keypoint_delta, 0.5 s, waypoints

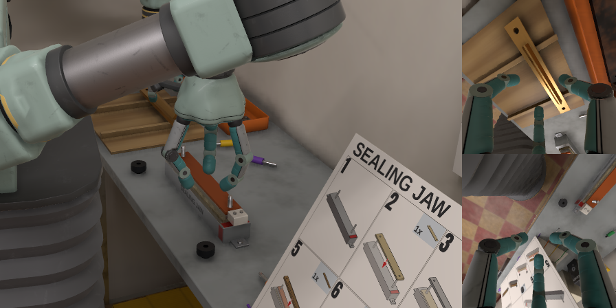R -11 489 925, 0 100 0, 88 0 48, 41, tips 0 -29 146, 25 14 146, -25 14 147. L -136 618 1563, 0 100 0, 90 0 43, 72, tips 0 45 146, 38 -22 146, -38 -22 147. Base. Camera 688, 2 44 90, 100 -4 0

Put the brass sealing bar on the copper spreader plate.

R500500500504500503496500498t500500500i500499500m500500500 L501539500503501502495501498t500500500i500499500m500500500 B500500500
